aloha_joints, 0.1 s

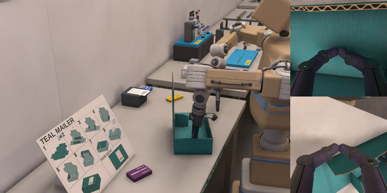R joints 89 61 -109 128 -48 3 61, 268 -206 872, -7 50 -86, -1 86 50, 0, tips 0 -7 146, 0 7 146. L joints 92 0 -114 96 -58 -10 107, 359 26 828, 13 -15 -98, -20 97 -17, 0, tips 0 6 145, 0 -7 146. Torso joints 503. Base. Camera 195 1449 1662, 24 -88 -40, -97 -25 -3
[1.613, 0.000, -1.989, 1.671, -1.015, -0.170, 1.859, 0.00, 0.000, 0.006, 0.145, 0.000, -0.007, 0.146, 1.551, 1.066, -1.905, 2.235, -0.844, 0.053, 1.071, 0.00, 0.000, -0.007, 0.146, 0.000, 0.007, 0.146, 0.503, 0.000, 0.000, 0.000]

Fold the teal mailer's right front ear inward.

[1.615, 0.010, -1.993, 1.689, -1.008, -0.171, 1.829, 0.00, 0.000, 0.004, 0.144, 0.000, -0.003, 0.144, 1.550, 1.066, -1.906, 2.235, -0.844, 0.052, 1.071, 0.00, 0.000, -0.005, 0.145, 0.000, 0.003, 0.144, 0.503, 0.003, -0.013, 0.028]
